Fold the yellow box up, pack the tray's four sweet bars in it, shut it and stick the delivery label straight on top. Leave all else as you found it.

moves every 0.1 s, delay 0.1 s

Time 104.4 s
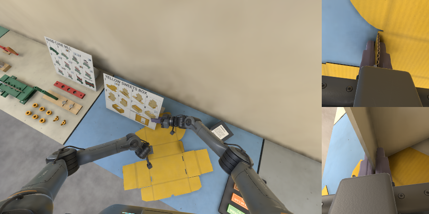C569 R486716309408535519536550579007e574638245 L478736257500600500598500520006e406640242

R503494505495500502500 L498502495
R503493506495500502500 L497503494e499498502
R502491507495500503500 Le499499501
R503490508495500503500 L495505493
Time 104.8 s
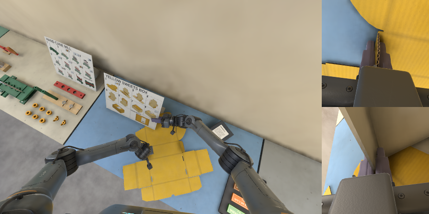C569 R486715309408534518535554577008e574637246 L478735257500600502598499520006e405639243

R503489509495500503500 L495506491
R503488510494500503500 L494506490
R504487511495500503500 L494507489
R504488511496500503500
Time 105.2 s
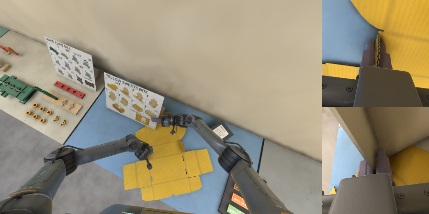C569 R486714310407534517535558573009e574637247 L478734257501600504598498520006e404639243

hold
hold
hold
R502493507501499501500 L494508491
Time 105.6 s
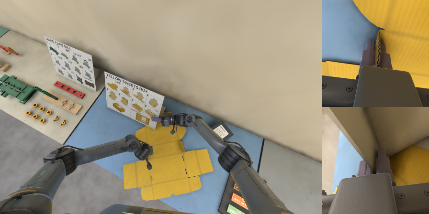C569 R486714310407534516535560572010e573637247 L478734257501600503598498520006e404639243

R501496505504499500500 L495507493
R501499502504500499500 L496506495
R500501500504500499500 L498505497
R499502499504500499500 L499504499
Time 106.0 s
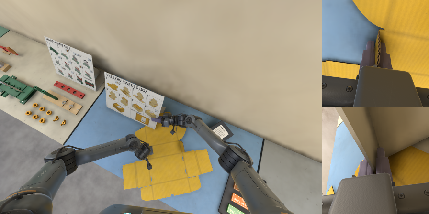C569 R486715310408534518536555576008e574637246 L478735256500600502598499519006e405639243

R499503499503500499500 L500502501
R500503501 L500502503501500500500
R502503503501501499500 L500501506502501500500
R505503507501503500500 L501501510502502500500
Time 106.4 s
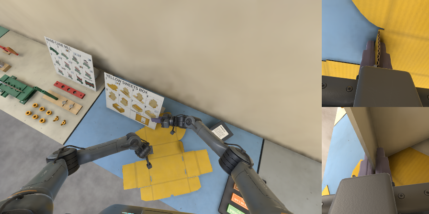C569 R486715310408535520536551578007e574638245 L478736256500600498598500519006e406639243

R508502511501504500500 L501501515503503501500
R509502513501504500500 L502501517503503501500
R509502513501504500500 L502501517503503500500
R509502513500505500500 L501501517503503500500
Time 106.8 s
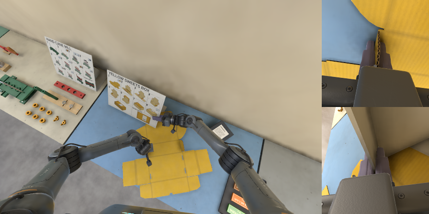C569 R488715313409535523539551577007e574637246 L478736259500600498599500516006e408639245

R509502513500505500500 L500500517503504501500
R509502512501504500500 L501500517503504501500
R509502511501504500500 L501501516503503500500e502496509
R507502509501503500500 L501501513503502500500e501496508
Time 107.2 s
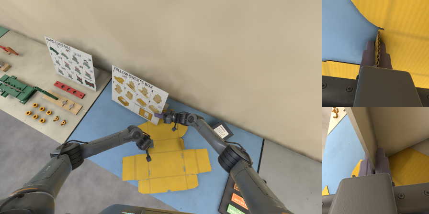C569 R491715319411535528543551575007e573637247 L478736266500600498600501509006e410638248

R506502508501503500500 L501501512503502500500
R505502506 L501501509
R504502504500502500500 L500501507503501500500
hold
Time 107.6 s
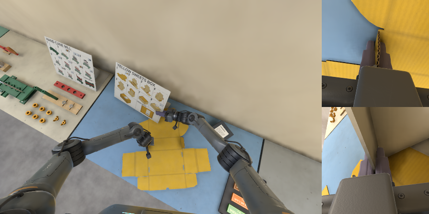C569 R494715322412535531546551573007e573636248 L479736270500600498600500506006e411637251

hold
R503501502501501500533 L500500505503500501524
R505499501 L500497505
R515491497 L499488505
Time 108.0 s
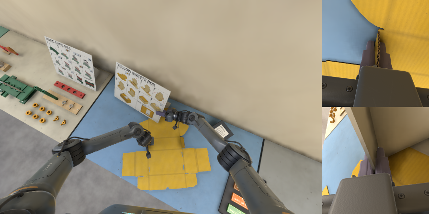C569 R494715323412535531546551573007e573636248 L479736270500600498600500506006e411637251

R526483492 L499479505
R533478487 L501473500
R533480482499502499519e547498471 L501468500
R526490479494505492500 L500468501500499500500
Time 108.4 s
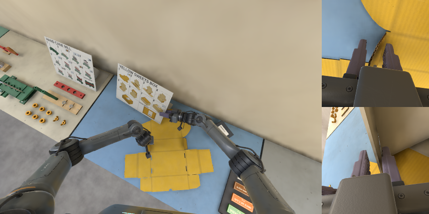C569 R503709319412535532547550573031e587637240 L479727271500600500600500506030e409636251

R519500479488508485500 L500471506501500500470
R517505476485510481500 L501481513506506499500
R519506472485511480500 L503492520511513498500e487490505
R521507469485511480500 L505499525514516497500e482487506
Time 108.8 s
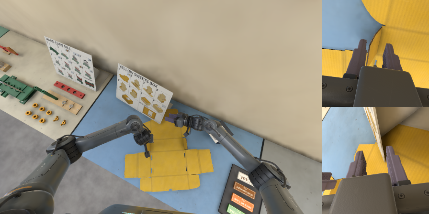C569 R513707310425557534564549559036e602635229 L479715274501600504600499503030e407634253

R521507469485510480500 L506500529515516496500
R521506469484510480500 L506500530515516495500
R521505468484511479500 L506500530515517495500
R521505468484511479500 L507500530515517496500
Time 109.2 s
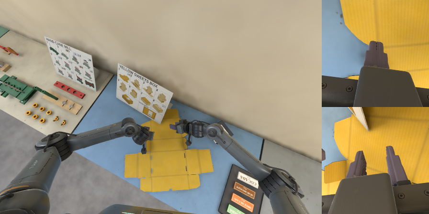C569 R523710296452583528586537536036e608633224 L481715286509597524598496478000e400629256

R521505468484510479500 L507500530515516496500
R520504471483510479500 L506501527515516495500e493485512
R517505474484510480500e475503530 L506503524513514496500
R514514479489507485500e484498525 L507511523508508498500
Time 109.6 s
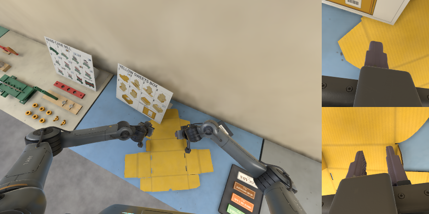C569 R532712282484598511598514515036e602635229 L484716298523589541589498454000e395622261

R513525484493504491500e491500510 L511519521503503498500
R508537489496502496500 L511523516501501499500
R501543496 L508521514
R497545497 L505517510
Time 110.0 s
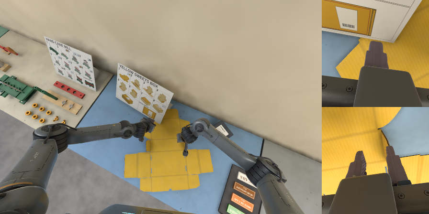C569 R538721276500600501600499506036e598635234 L488723308528585545585500447000e401623263

R499532500500500501464 L504511506
R500517501 L503505504
R500506500
R499502500
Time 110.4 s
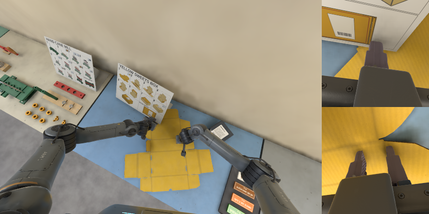C569 R537735275500600500600500506036e595638233 L490728311528585545585500447000e407626264

R499501500500500500500
hold
hold
hold
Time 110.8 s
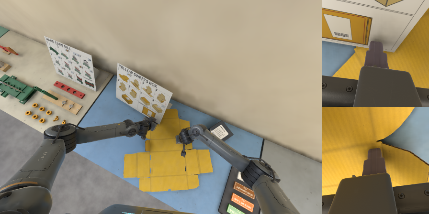C569 R537735275500600500600500506000e594638233 L490728311528585545585500447000e407626264

hold
hold
hold
R500487500 L503500499
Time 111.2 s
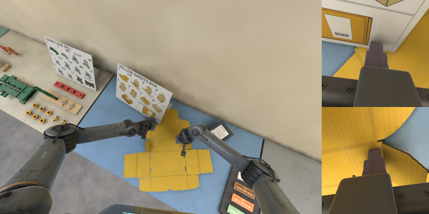C569 R537735275500600500600500506000e595638233 L490728311528585545585500447000e407626264

R500474500500500500540 L506500497
R501466500500500500540 L508501496
R504464499500500500540 L507501497
R517474497500500500540 L504501498
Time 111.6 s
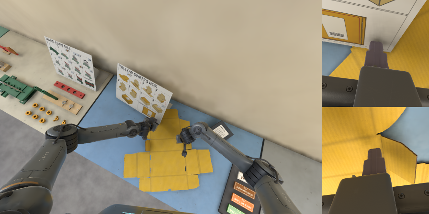C569 R537726275500600501600500506000e597637232 L492728310528585545585500447000e408627264

R529487496499500500540 L502500499
R522495496499500500540
R508498498500500500530
R500500500 L498500501500501500500
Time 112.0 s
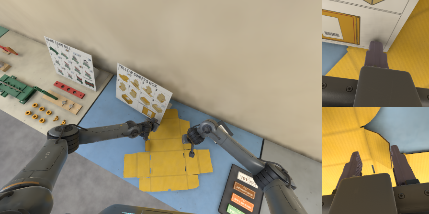C569 R546718273500600500600500506058e604634230 L493728309528585545585500447000e409627264

hold
L500500500
hold
R500502500
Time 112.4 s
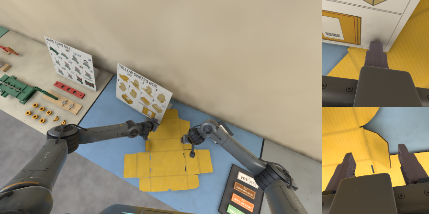C569 R546718273500600501600500506074e604634229 L493728310528585545585500447000e408627264

R500512500
R500522500
R497524499
R493521499
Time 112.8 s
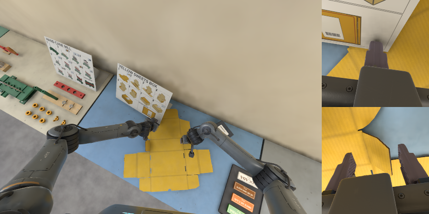C569 R546725273500600500600500506074e603635229 L493728309528585545585500447000e408627264

R490511500
R489502500500500500466
R490496500
R491495500500500500460
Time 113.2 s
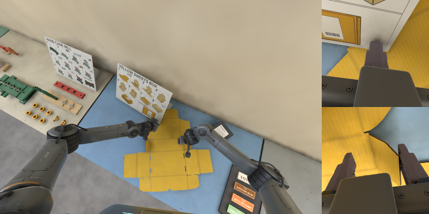C569 R542728273500600500600500506074e600637229 L493728310528585545585500447000e408627264

R495498500500500500460
R499503500500500500460
R501511500500500500474
R501516499
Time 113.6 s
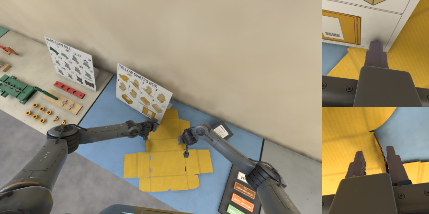C569 R540729273500600500600500506031e598637229 L493728310528585545585500447000e408627264

R501516500 L500500500
R501514500
R500509500
hold
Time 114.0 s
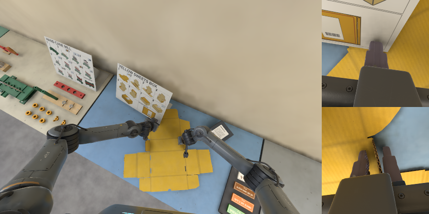C569 R540735273500600500600500506026e597638229 L493728310528585545585500447000e408627264

hold
R500500500500500500474
hold
hold
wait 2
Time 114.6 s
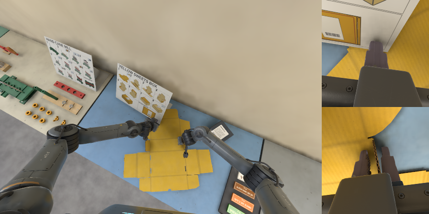C569 R540735273500600500600500506015e597638229 L493728310528585545585500447000e408627264

hold
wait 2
L501501502
R499501499 L502501503
R499501498500501500500 L503501504
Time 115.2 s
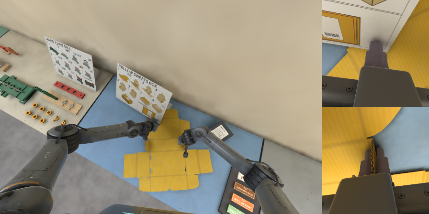C569 R540735273500600500600500506006e597638229 L493728310528585545585500447000e409627264

R498501497 L503501504
R498501496500502500500 L503501505
R497501495 L504502507
R496501495 L505502509
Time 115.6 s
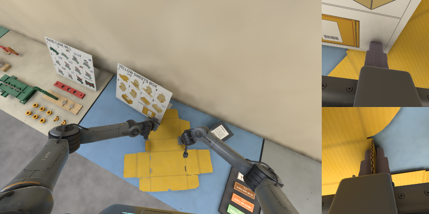C569 R540735273501600500600499505006e597638229 L494729310528585545585500447000e410628264

R496501494500502501500 L506503510
hold
hold
R495501493 L507503511
R494501492500502502500 L507503512
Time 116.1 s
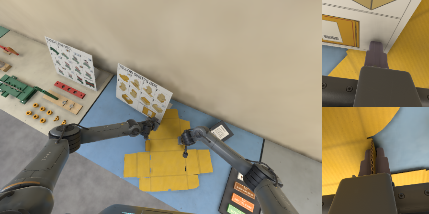C569 R540735273502600500600498505007e596638229 L494729311528585544584500446000e410628264

R494501491500503502500 L508503512
R493501490 L508503513501499499500
R492501489 L509503514e512500506
R491502488499503502500
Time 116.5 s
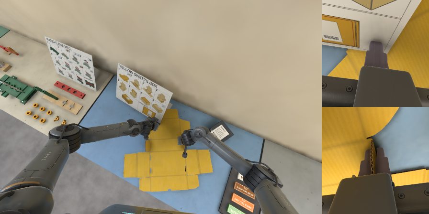C569 R540735273502600501600498503007e596639229 L494729311527585544585501447000e410628264

hold
hold
hold
R491502487 L509503515
R491502487499502503500 L510502515
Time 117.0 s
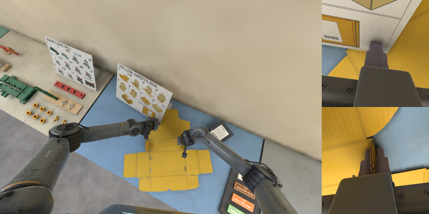C569 R540735273503600501600497502007e596639228 L494729311527586544585501447000e410627265

R490502486499503503500 L510502516
hold
R490502485 L511502517
R489502485
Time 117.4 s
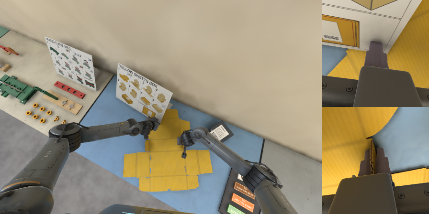C569 R540735273503600502600497501007e596639228 L494728310527586544585501447000e410627265

hold
hold
R490502485498502504500
hold
R490502485
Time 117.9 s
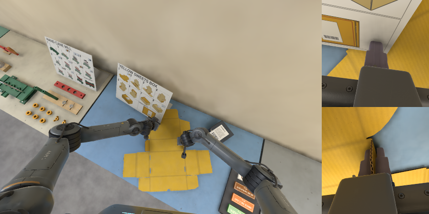C569 R540735272503600502600497500007e596639228 L494728310527586543585501447000e410627265

R490502485498502503500
hold
R490503485 L511502518
hold
R490503485
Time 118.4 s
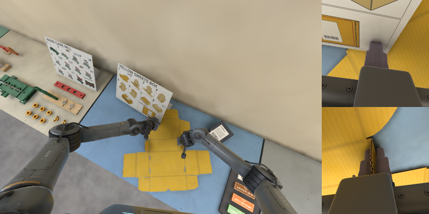C569 R540735272503600502600497500007e596639227 L494728310527586543584501446000e410627265

hold
R489503485
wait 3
R489503485498502503500
hold
